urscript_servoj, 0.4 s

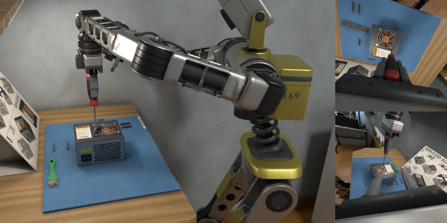R joints 61 43 -35 83 118 -76 101, 528 -144 271, 14 92 -36, 90 4 44, 52. L joints 109 15 -95 65 -73 98 -108, 522 71 245, 0 0 -100, -36 93 0, 29. Torso joints 417. Base. Camera 268 1058 612, 3 -92 -40, -100 -4 2
servoj([1.0697, 0.7529, -0.6167, 1.4452, 2.0579, -1.3203, 1.7552]) # right
rq_move(134) # right
servoj([1.9092, 0.2563, -1.6523, 1.1337, -1.2772, 1.7137, -1.8857]) # left
rq_move(188) # left
set_torso([0.417])
set_base([0.000, 0.000, 0.0000])

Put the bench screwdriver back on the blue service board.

servoj([1.1906, 0.7275, -0.6958, 1.3850, 2.0954, -1.5016, 1.9825]) # right
servoj([1.9240, 0.2752, -1.6291, 1.1497, -1.2396, 1.6927, -1.6604]) # left
rq_move(212) # left
set_base([0.000, 0.000, 0.0002])
